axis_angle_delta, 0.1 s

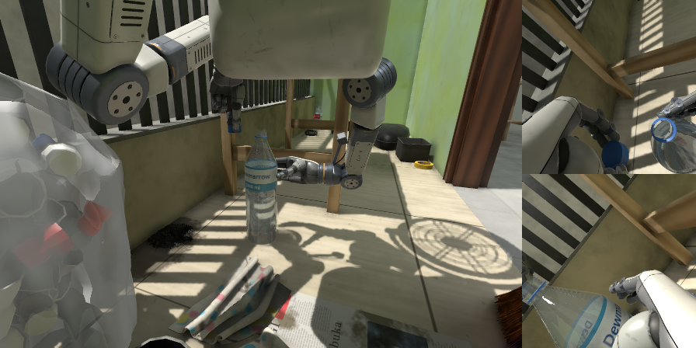R 136 -239 209, 68 74 0, 74 -68 0, 96, tips 15 -12 123, 21 106 124, 4 106 125, -13 107 122, -28 104 102. L 208 -181 334, 1 0 -100, -55 84 0, 25, tips 15 -25 124, 24 -65 126, 6 -66 126, -10 -42 56, -22 -42 51. Camera -92 381 427, 36 -87 -33, -93 -38 -1

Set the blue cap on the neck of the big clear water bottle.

right position: 1.0 1.1 0.0; rotation: -0.37 0.42 -0.83 0.1; thumb: 0.0 0.0 0.0; index: 0.0 0.0 0.0; ring: 0.0 0.0 0.0
left position: -2.3 -2.2 2.3; rotation: 0.01 0.04 -1.00 11.3; gripper: 1.0; thumb: 0.1 -1.7 -0.5; index: -0.2 0.8 -0.2; middle: 0.0 0.9 -0.3; ring: 0.0 0.0 0.0; little: 0.0 0.0 0.0
